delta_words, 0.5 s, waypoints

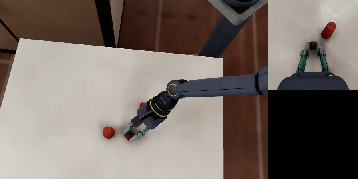R -4 793 106, -55 72 -42, -63 -3 78, 19. Camera 1600, 1 95 30, 100 -1 0

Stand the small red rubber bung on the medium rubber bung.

R left 2 up 14 tipaway 15 ccw 11 tipleft 1 close 4
